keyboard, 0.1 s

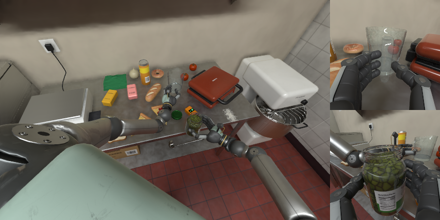R 162 636 413, -78 3 62, 62 0 78, 76, tips 0 -48 145, 23 45 147, 0 46 146, -23 46 146. L 51 657 701, 24 5 97, 97 1 -24, 21, tips 0 22 144, 23 -16 146, 0 -17 146, -23 -16 147. Camera 1523, 0 78 63, 100 0 0

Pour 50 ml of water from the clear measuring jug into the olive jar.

R> x14 L> z13 thumb 0 6 0 index 0 -7 0 middle 0 -6 0 ring 0 -6 0
